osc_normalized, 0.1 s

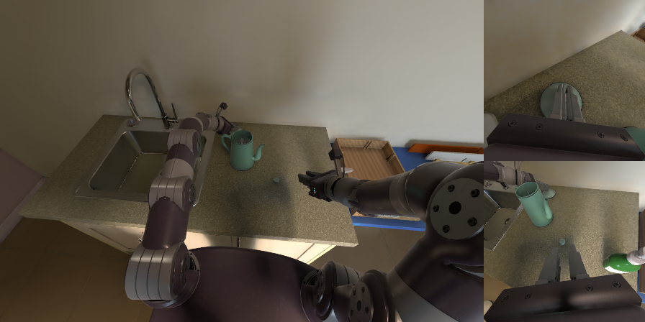R 386 -152 189, 64 37 -67, 50 -87 0, 21. L 752 139 49, 58 -56 -59, -70 -72 -1, 3. Base. Camera 18 10 708, 61 8 -78, 13 -99 0

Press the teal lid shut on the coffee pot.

[0.000, 0.000, 0.000, 0.000, 0.000, 0.000, 0.56, -0.004, 0.015, 0.075, -0.001, 0.000, 0.007, 1.00, 0.000, 0.000, 0.000]
